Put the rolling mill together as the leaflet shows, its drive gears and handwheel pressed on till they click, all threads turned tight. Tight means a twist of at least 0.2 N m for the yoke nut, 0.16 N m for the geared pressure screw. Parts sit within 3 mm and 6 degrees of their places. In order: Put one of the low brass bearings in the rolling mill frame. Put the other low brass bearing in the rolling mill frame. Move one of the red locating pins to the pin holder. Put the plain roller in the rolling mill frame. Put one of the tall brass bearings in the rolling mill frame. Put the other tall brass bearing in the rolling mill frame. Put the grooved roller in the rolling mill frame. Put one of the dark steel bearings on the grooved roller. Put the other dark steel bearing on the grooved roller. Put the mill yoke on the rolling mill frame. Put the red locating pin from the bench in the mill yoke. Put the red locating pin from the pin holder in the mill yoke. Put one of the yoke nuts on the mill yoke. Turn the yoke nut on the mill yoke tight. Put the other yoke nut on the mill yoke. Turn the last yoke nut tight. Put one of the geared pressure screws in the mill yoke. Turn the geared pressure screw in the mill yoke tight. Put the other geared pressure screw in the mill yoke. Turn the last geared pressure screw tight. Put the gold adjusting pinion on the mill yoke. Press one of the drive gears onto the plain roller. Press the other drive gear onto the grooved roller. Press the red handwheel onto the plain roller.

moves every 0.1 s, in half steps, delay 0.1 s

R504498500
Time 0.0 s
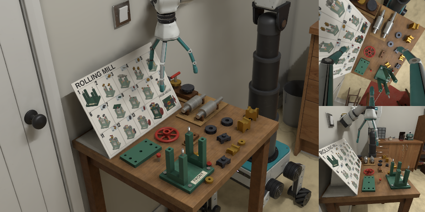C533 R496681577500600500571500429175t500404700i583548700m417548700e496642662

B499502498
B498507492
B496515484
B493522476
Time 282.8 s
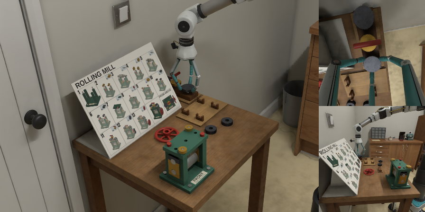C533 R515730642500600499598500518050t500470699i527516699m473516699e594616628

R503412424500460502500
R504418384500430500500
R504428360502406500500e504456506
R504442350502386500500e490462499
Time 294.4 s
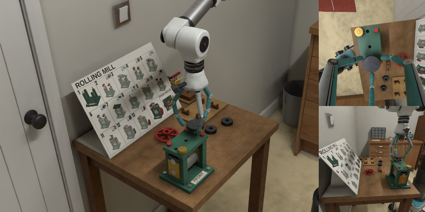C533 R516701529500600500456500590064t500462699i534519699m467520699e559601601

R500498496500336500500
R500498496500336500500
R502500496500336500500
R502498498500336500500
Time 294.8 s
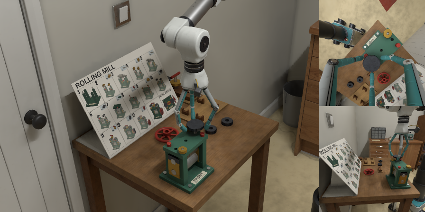C533 R516701529500600500406500534064t500462699i534519699m467520699e559601601

R502498498500342500500
R502496498500372500500
R500498496500410500500
R500498496500450500500
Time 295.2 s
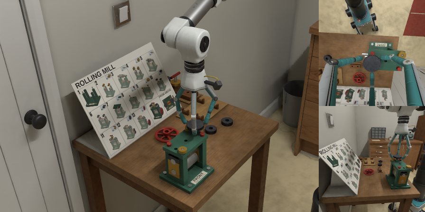C533 R516701529500600500412500453064t500462699i534519699m467520699e559602601

R500498496500476500500
R502498498
hold
R502498498
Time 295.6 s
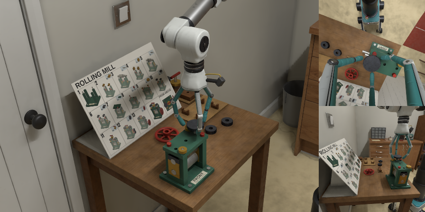C533 R516701529500600500424500435064t500462699i534519699m467520699e559602601

hold
Rt500502500i498499500m501498500
Rt500507500i493496500m506496500
R502498496500502500500t500501500i497499500m502498500e498492498
R502498496500504500500t500507499i491495498m509495498e500494500
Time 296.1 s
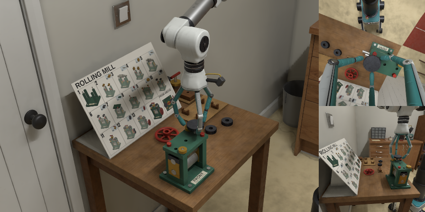C533 R516701529500600500424500435055t500466699i530517699m471517699e559602601

R502496496500508500500t500503500i500501500m502499500
R502496496500516500500i501501501m499501501
R502496496500528500500t500504499i493496499m506497499
R502498496500552500500t500510498i485491497m514491497
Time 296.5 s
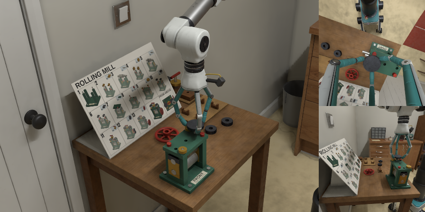C533 R516701529500600500421500439054t500467699i530517700m472517699e559601601

R502498496502580500500t500516496i478488494m521487494
R502498498502612500500
R502498498500636500500i480490494m519488494
R502498498500652500500e502502502
